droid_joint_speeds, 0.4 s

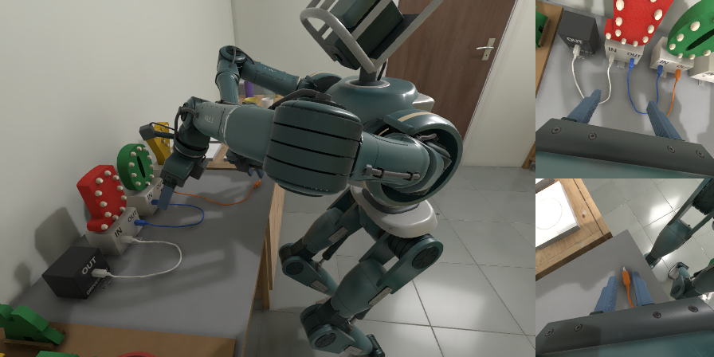R joints 116 21 -118 118 -60 90 30, 293 -139 54, -29 -40 -87, -81 59 -1, 27. L joints 118 29 -108 105 87 -63 59, 515 52 146, 47 -17 -87, -34 -94 0, 80. Torso joints 266. Base. Camera 390 592 481, -16 -84 -52, -98 21 -4

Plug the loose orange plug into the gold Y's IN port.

[-0.08, 0.00, -0.07, 0.03, -0.11, -0.08, 0.03, 0.76, 0.00, 0.00, 0.00, 0.00, 0.00, 0.00, 0.00, 0.27, 0.000, 0.000, 0.000, 0.000]
